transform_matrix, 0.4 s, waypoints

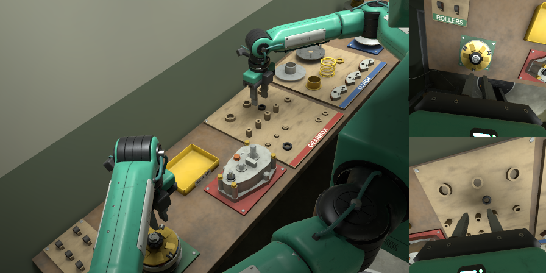R 592 -242 71, -1 1 -100, -5 -100 -1, 43. L 438 359 175, 0 0 -100, -1 -100 0, 19. Base. Camera -32 628 880, 54 -51 -67, -75 -66 -10
right matrix: 0.999 -0.051 -0.006 0.592 -0.051 -0.999 0.007 -0.242 -0.007 -0.007 -1.000 0.071; gripper: 0.043
left matrix: 1.000 -0.007 0.004 0.438 -0.007 -1.000 -0.002 0.359 0.004 0.002 -1.000 0.175; gripper: 0.019
base: 0.000 0.000 0.000

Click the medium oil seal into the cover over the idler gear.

right matrix: 0.999 -0.043 -0.001 0.604 -0.043 -0.999 0.005 -0.273 -0.001 -0.005 -1.000 0.038
left matrix: 1.000 -0.007 0.004 0.438 -0.007 -1.000 -0.001 0.359 0.004 0.001 -1.000 0.175
